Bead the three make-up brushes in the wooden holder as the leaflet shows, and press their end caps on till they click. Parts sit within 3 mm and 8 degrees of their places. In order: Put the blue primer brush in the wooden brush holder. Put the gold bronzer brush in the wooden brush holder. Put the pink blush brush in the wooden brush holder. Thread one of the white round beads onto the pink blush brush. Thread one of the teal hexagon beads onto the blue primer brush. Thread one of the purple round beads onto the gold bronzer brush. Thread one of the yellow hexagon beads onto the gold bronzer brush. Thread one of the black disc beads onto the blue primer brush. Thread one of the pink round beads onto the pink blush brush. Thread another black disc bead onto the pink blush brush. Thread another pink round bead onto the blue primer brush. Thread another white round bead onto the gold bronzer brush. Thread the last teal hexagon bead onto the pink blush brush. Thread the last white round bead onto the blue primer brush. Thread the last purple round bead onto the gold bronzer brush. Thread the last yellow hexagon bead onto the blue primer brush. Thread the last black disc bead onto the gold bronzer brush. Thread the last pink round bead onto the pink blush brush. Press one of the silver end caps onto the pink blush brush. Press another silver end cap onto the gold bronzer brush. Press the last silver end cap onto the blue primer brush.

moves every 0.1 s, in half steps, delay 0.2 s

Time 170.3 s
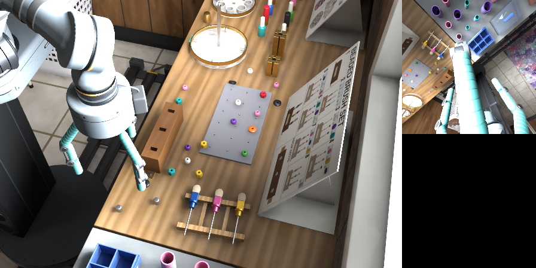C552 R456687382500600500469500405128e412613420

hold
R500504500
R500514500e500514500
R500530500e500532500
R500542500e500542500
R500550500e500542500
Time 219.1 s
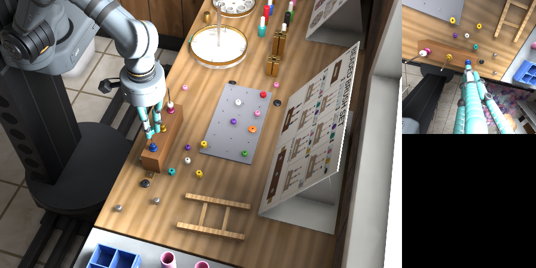C552 R462745447500600500568500426017e418646475

R500542500
R500526500
R500510500500500500510
R500502500500500500508
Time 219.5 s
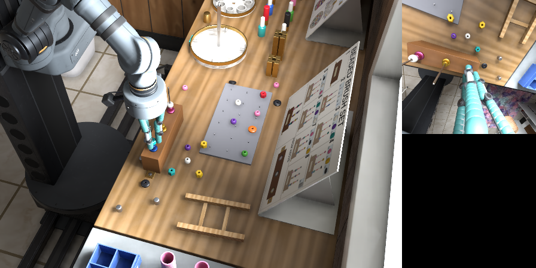C552 R462754447500600500568500426017e420649473

hold
hold
hold
hold
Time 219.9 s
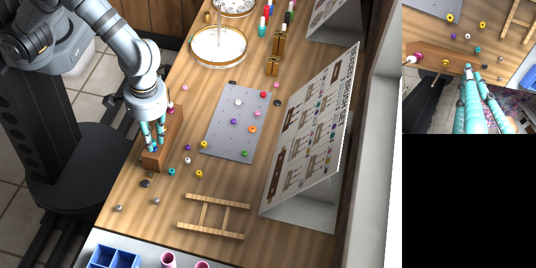C552 R462754447500600500568500426025e420649473

R500482500
R500460500
R500432500
R502412500
R507416504
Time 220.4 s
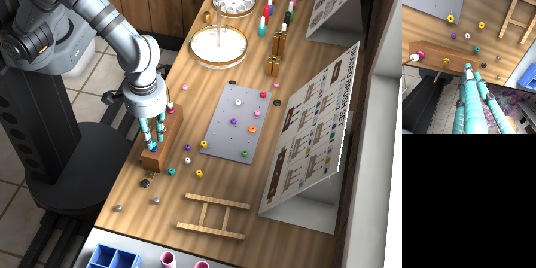C552 R462748447500600500568500426025e418646475

R516436510
R539476520500498502500
R559516531500496502500
R568552535
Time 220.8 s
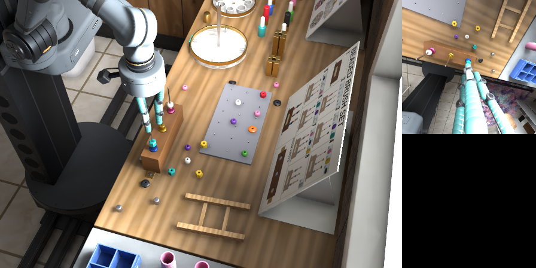C552 R466732449500600500568500427025e418643479

R566574534500496500500
R555588528e556540495
R544596524500496498500
R530598514
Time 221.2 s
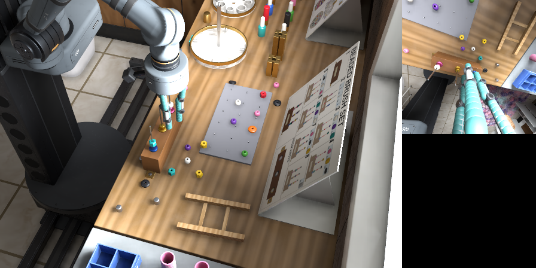C552 R479744455499600500570501428025e432650478

R518594510
R509572506498498498500
R502546500
R500522500
